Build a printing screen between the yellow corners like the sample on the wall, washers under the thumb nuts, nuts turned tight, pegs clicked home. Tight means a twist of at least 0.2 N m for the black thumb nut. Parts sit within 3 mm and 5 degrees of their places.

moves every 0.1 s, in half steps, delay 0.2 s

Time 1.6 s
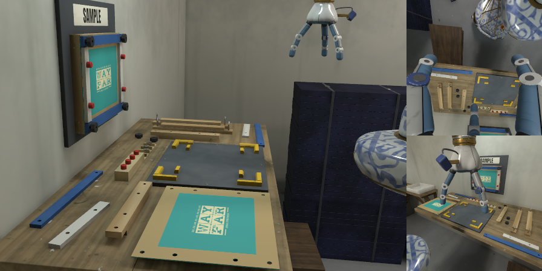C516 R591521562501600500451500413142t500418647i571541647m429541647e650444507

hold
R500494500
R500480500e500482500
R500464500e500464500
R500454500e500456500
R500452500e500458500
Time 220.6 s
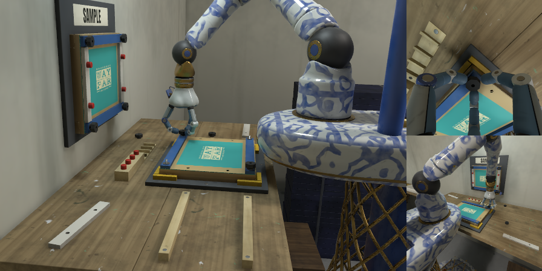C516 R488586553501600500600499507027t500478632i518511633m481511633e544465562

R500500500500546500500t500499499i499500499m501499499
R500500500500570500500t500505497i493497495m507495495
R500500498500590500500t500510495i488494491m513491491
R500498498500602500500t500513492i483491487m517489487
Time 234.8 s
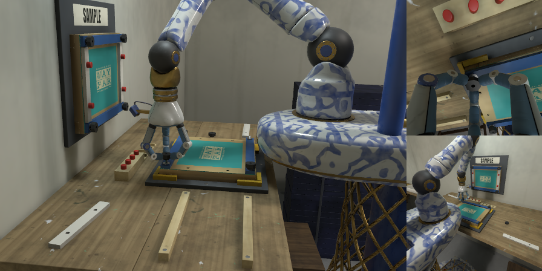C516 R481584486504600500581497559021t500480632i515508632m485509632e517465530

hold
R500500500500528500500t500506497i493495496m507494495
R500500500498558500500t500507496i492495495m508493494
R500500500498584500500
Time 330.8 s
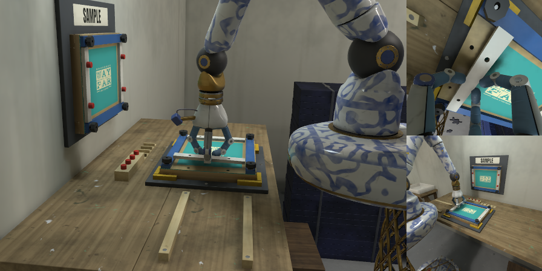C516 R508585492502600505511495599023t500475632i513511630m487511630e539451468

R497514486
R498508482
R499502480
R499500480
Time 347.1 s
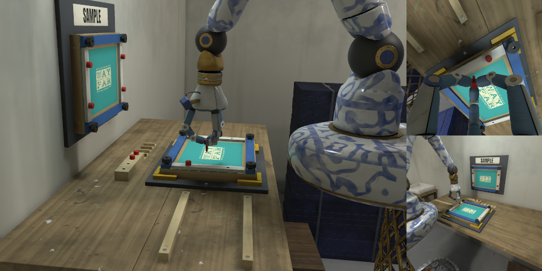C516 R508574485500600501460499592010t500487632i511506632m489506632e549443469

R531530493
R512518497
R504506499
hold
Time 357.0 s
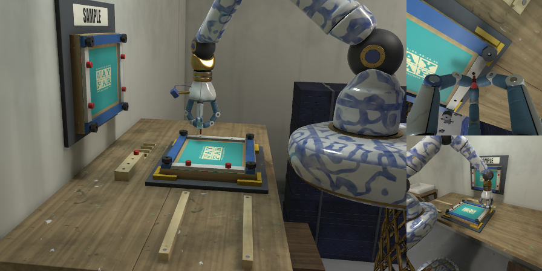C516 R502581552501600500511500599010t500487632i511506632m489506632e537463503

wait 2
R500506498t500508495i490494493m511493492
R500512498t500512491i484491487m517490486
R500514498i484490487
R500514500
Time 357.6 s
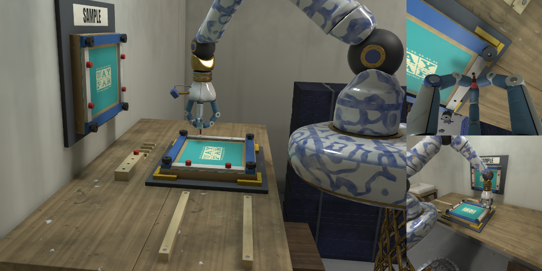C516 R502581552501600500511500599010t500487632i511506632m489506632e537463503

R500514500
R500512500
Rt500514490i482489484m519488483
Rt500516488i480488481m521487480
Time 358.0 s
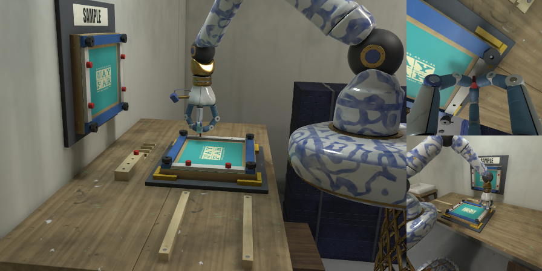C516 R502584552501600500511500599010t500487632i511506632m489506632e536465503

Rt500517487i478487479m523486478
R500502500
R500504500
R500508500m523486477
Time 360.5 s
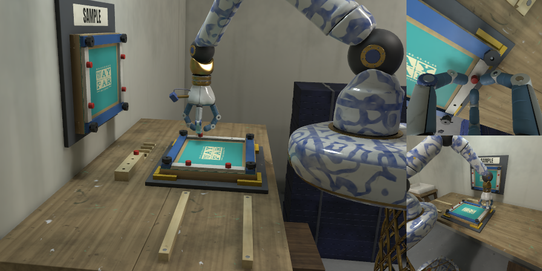C516 R501582551501600500510500600025t500479632i517510632m482511632e536464503

R418480439500474498500
R413490436500470498500
R413498434500470500500
R413504434500472502500
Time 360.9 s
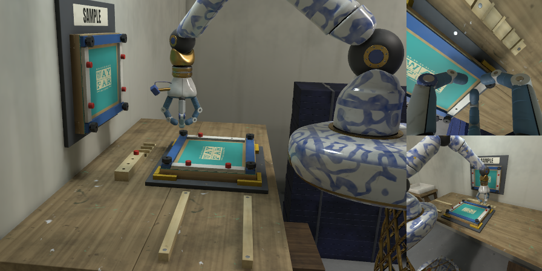C516 R485577539501600500492500600026t500479633i518511633m482511632e533464496

R413512436500472502500
R418522439500474500500
R428532445500476500500
R450536462500484502500
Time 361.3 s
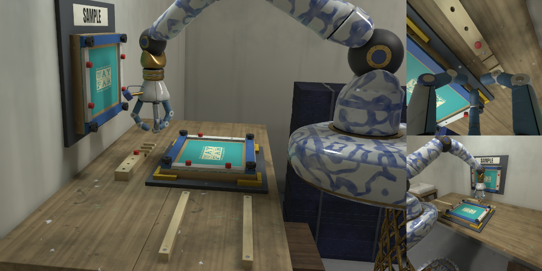C516 R466578525501600501470499595026t500479633i518511633m482511632e525471490

R473534480498490502500
R490522494
hold
hold
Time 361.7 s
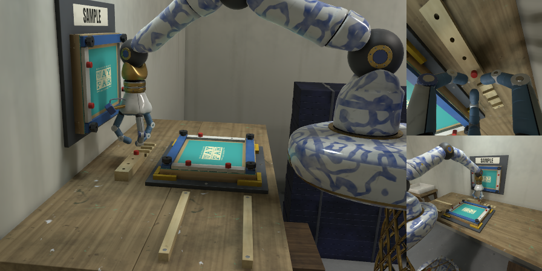C516 R456586518501600501460500592026t500479633i518511633m482511632e519481487

hold
hold
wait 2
R500514500
R500526500
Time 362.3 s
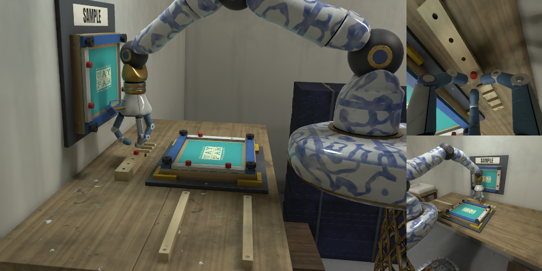C516 R456586518501600500460500592026t500479633i518511633m482511632e519481487

R500528500
R500522500
R502514500
R500504500
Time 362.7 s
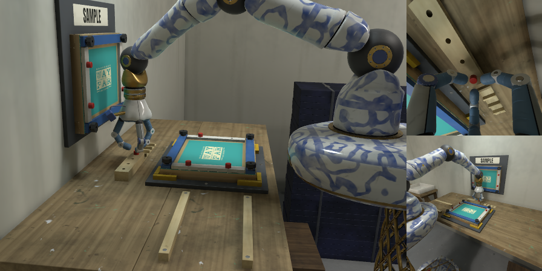C516 R456590518501600501460500592026t500479633i518511633m482511632e518484488

hold
hold
R500500500t500503500i497498500m502499500
Rt500506500i495497500m504497500
R500502500
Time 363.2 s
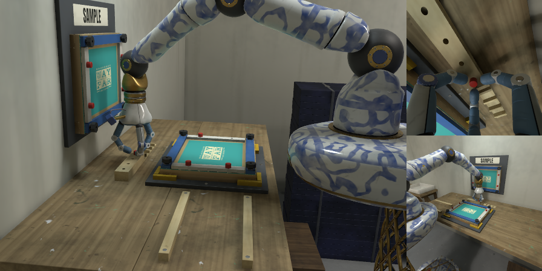C516 R456592518501600501460500592026t500479633i518511633m482511632e518485488

Rt500504500i495497500m504497500
Rt500504500i495497500m504498500
Rt500504500i495497500m504498500
Rt500499500i499499499m504498500
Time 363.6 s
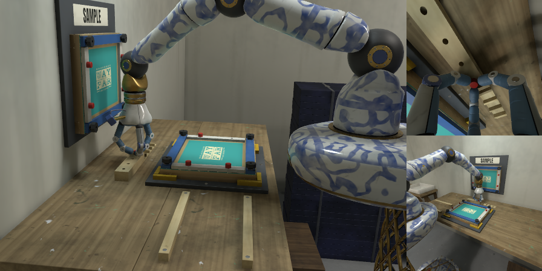C516 R456593518501600501460500592015t500485633i513508633m486508632e518485488

Rt500501498i497498497m503499498
Rt500505496i493496494m506496495
Rt500508495i490495492m508495493
Rt500505497i492496495m506496495
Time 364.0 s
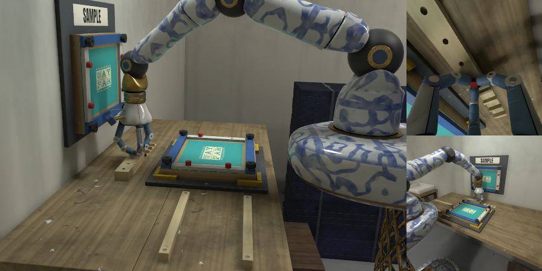C516 R456592518501600501460500592012t500485633i511506633m488507633e518485488

hold
R500496500
R500478500
R502460500
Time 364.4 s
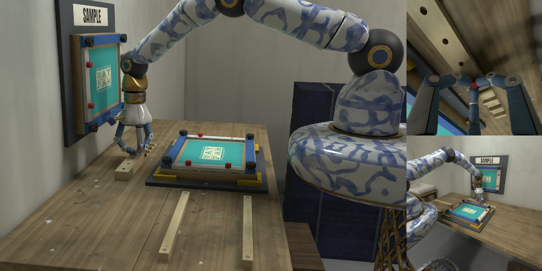C516 R456593518501600501460500592010t500486632i510506632m489506632e518485488

R513452505
R527452512
R553456525
R578462536
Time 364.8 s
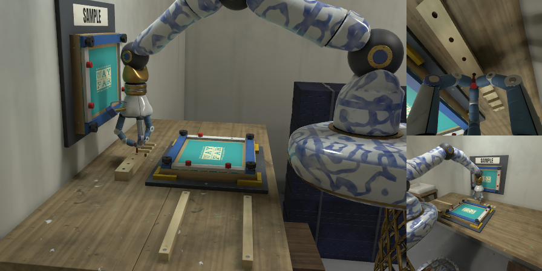C516 R457587518501600500460500592010t500486632i510506632m488506632e520480488

R594470542
R599478545t500505497i492495495m507496495
R601486545t500506496i491494494m508495494
R601492545t500507496i490494493m509495493
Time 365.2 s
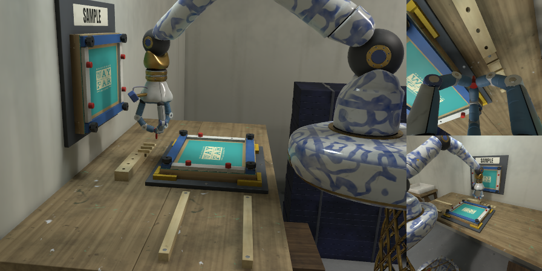C516 R473577525500600501460500592010t500486632i510506632m488506632e529466490

R601496545
R601498545
R601502545
R599506545
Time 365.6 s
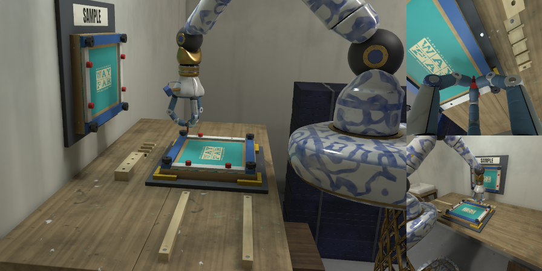C516 R495575535500600500460500592010t500487632i510506632m488506632e539456495

R596512544t500505497i494495495m506497495
R589518541
R566522530
R541524517m506496496
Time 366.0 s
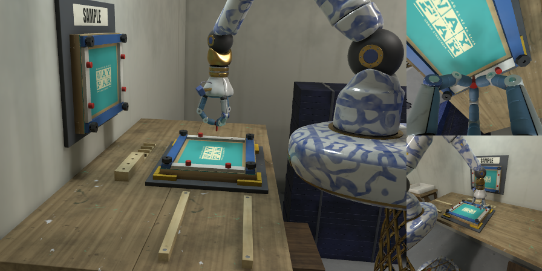C516 R517576544500600500460500592010t500487632i510506632m488506632e549452501

R518516508
hold
hold
hold
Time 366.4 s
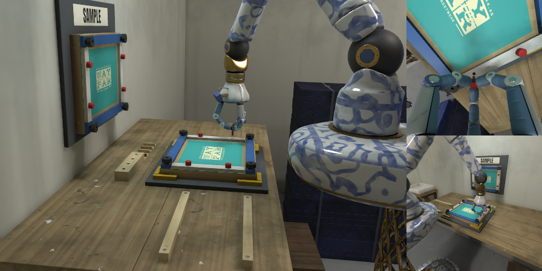C516 R527581549501600500460500592010t500486632i510506632m488506632e552452507

hold
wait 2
R498506498t500508495i489493492m511494493
R498512498t500512491i484490486m516491487
R498516498t500513491i483490486
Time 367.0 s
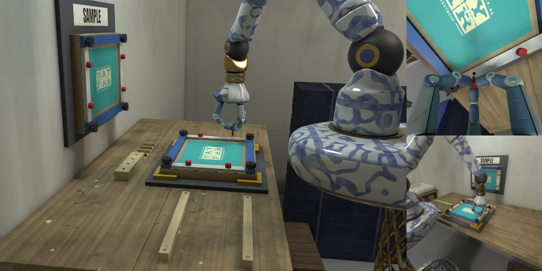C516 R527581549501600500460500592010t500486632i510506632m488506632e551453506

R500514500
R502512500
R502512502m516490486
R500510500t500513490i482489484m517490485
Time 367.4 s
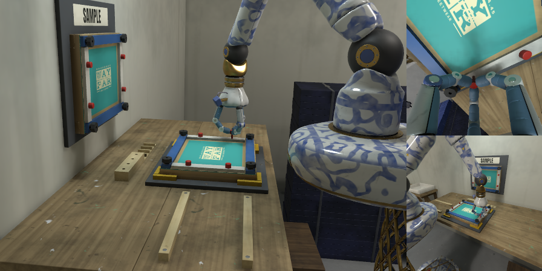C516 R526584549501600500460500592010t500487632i510506632m488506632e550454508

Rt500515489i480488482m519488483
Rt500517487i478487479m521487480
Rt500518486i477486477m522487478
Rt500517487i478487479m521487480
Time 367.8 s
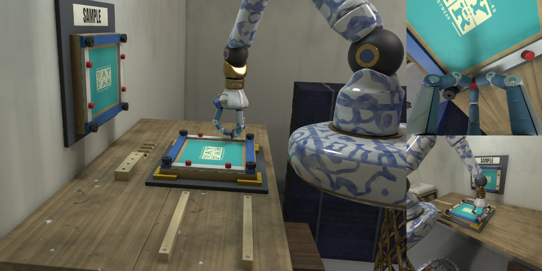C516 R527585549501600500460500592009t500487632i510506632m488506632e550455509

R502508500t500518486i477486477m522487478
R502514500
R500518500
R500520500
hold
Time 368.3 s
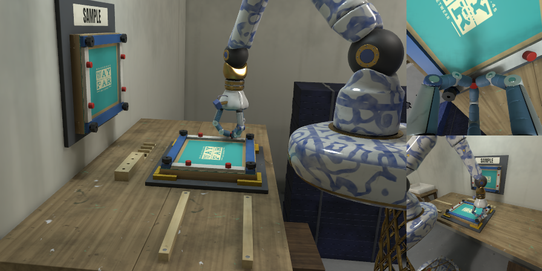C516 R527586549501600500460500592010t500487632i510506632m488506631e549456509

hold
hold
R500504500t500509494i487492490m513493491
R500500500t500499500i499500500m501500500
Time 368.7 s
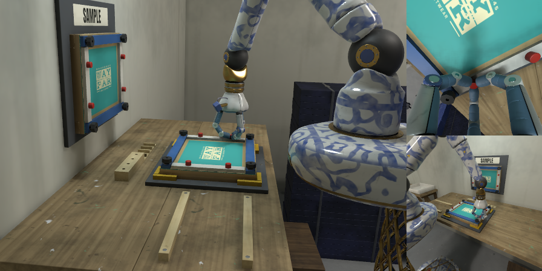C516 R527588549501600500460500592010t500487631i510506632m488506631e549457510

R500498500i501500500m499500500
Rt500498500i501501500m499501500
Rt500498500i502501500m498501500
Rt500497500i502501500m498501500
Rt500497500i503502500m497502500
Ri504502500m498501500
R502498500m498501500
R502484502t500494500i507504500m494504500
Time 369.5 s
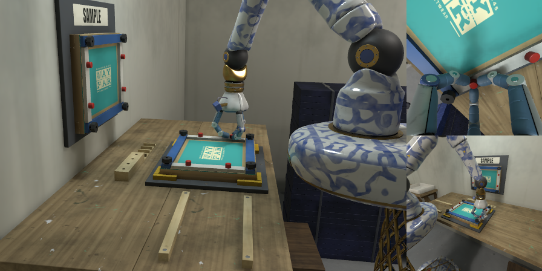C516 R527587549501600500460500592016t500483632i513507633m486508632e549456510

R502468508t500488501i511506500m490507501
R506454527t500485504i514508503m487508504
R514446550t500490503
R518442572t500495502i506504503
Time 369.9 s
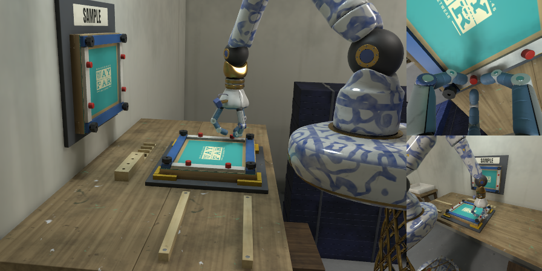C516 R527584549501600500460500592031t500476632i520511633m480512632e550455508

R523440583
R524444587
R524450585
R518468568
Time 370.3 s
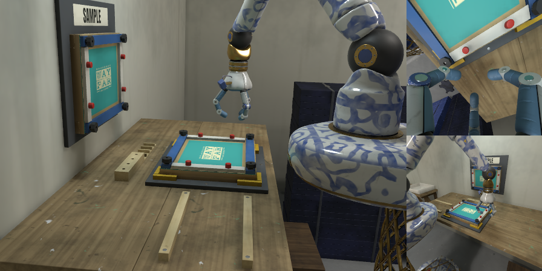C516 R531572563501600500460500592053t500466635i530517636m470517636e556452510

R513484546
R508494525
R502498508
hold
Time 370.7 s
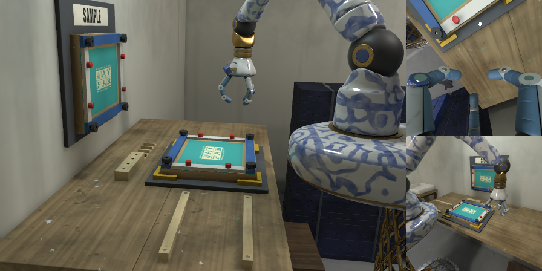C516 R535564578501600499460501592053t500466635i530518636m470517636e559454516

hold
hold
hold
hold
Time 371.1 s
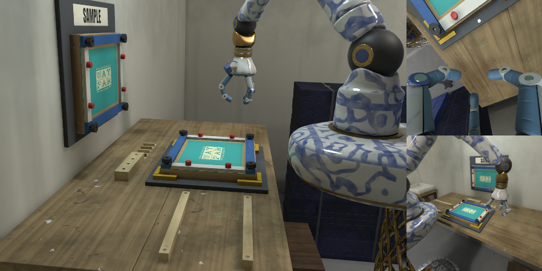C516 R535564579501600500460501592053t500466635i530518636m470517636e559455516

hold
hold
hold
hold
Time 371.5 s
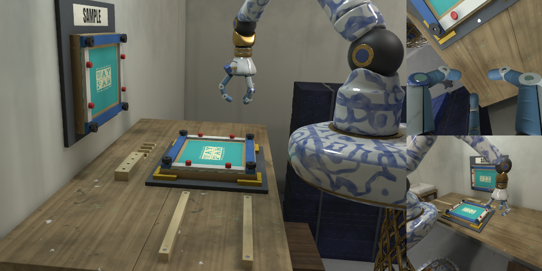C516 R535564579501600500460500592053t500466635i530518636m470517636e559455516

hold
hold
hold
hold
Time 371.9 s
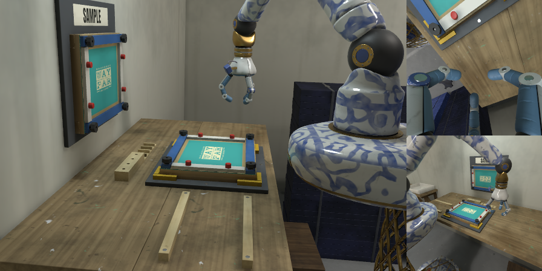C516 R535564579501600500460500592053t500466635i530518636m470517636e559455516

done
